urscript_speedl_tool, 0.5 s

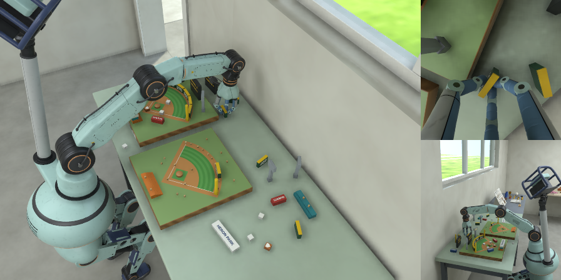R 55 1132 1212, -11 99 -4, 92 12 37, 8, tips 0 -17 147, 7 7 145, -7 7 145. Base. Camera 1154, -1 74 68, 100 1 0

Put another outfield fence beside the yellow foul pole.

speedl(in_tool([-0.001, -0.005, -0.036, 0.00, 0.00, 0.01]), a=5)
rq_move(255)
set_thumb([0.000, 0.000, 0.000])
set_index([0.002, -0.001, 0.000])
set_middle([-0.005, -0.004, 0.000])
set_base([0.000, 0.000, 0.000])
